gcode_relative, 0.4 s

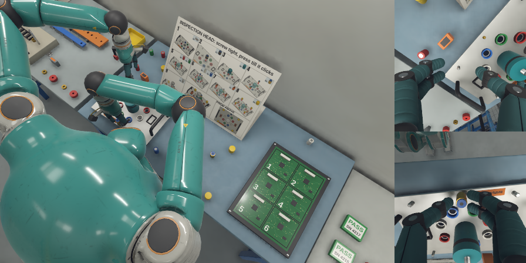R 232 218 44, 1 0 -100, 2 100 0, 21, tips 0 -20 146, 12 19 147, -12 19 147. L 410 294 101, 0 0 -100, -78 -63 0, 49, tips 0 33 145, 12 -32 147, -12 -32 147. Base. Camera 36 -278 897, 36 24 -90, 59 -81 2

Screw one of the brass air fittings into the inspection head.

T1 G91 G1 X1.9 Y0.8 Z0.1 A-0.1 B0.1 C49.5 S21.2
T2 G91 G1 X0.0 Y0.0 Z0.0 A0.0 B0.0 C0.0 S48.7
